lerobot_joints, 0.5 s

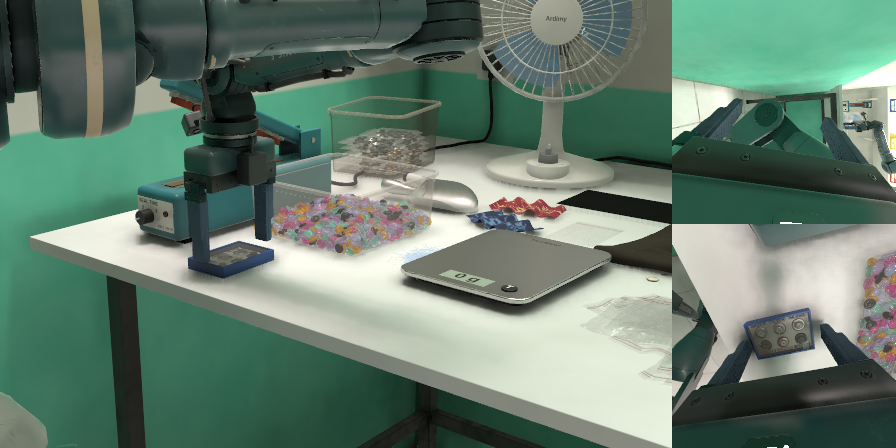R joints 47 93 -63 124 -98 76 1, 313 -399 780, 0 0 -100, 54 -84 0, 97. L joints -10 46 -102 47 64 95 57, 78 344 513, 80 -57 -18, -8 -41 91, 110. Torso joints 284. Base. Camera -788 -144 1125, 91 -32 -28, -33 -94 0
{"right_j1.pos": 46.7, "right_j2.pos": 92.9, "right_j3.pos": -62.7, "right_j4.pos": 124.4, "right_j5.pos": -97.7, "right_j6.pos": 75.6, "right_j7.pos": 0.6, "right_grip.pos": 88, "left_j1.pos": -9.9, "left_j2.pos": 46.4, "left_j3.pos": -102.5, "left_j4.pos": 46.6, "left_j5.pos": 63.6, "left_j6.pos": 95.3, "left_j7.pos": 57.3, "left_grip.pos": 100, "t1.pos": 284.0, "forward.pos": 0.0, "left.pos": 0.0, "turn_left.pos": 0.0}

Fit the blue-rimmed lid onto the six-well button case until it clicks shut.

{"right_j1.pos": 46.6, "right_j2.pos": 92.9, "right_j3.pos": -62.7, "right_j4.pos": 124.3, "right_j5.pos": -97.7, "right_j6.pos": 75.6, "right_j7.pos": 0.6, "right_grip.pos": 65, "left_j1.pos": -9.9, "left_j2.pos": 46.3, "left_j3.pos": -102.4, "left_j4.pos": 46.5, "left_j5.pos": 63.6, "left_j6.pos": 95.3, "left_j7.pos": 57.3, "left_grip.pos": 100, "t1.pos": 284.0, "forward.pos": 0.0, "left.pos": 0.0, "turn_left.pos": 0.0}
